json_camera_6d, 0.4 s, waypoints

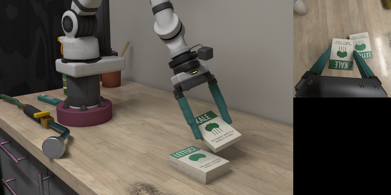R 148 65 763, 39 92 -5, -86 35 -38, 74. Camera 1258, -1 -96 -27
{"arm": {"position": [0.148, 0.065, 0.763], "rotation": [0.335, -0.189, -0.923, -0.856, 0.349, -0.382], "gripper": 0.074}}

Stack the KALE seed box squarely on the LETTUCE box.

{"arm": {"position": [0.133, 0.078, 0.750], "rotation": [0.399, -0.408, -0.821, -0.794, 0.294, -0.532], "gripper": 0.072}}
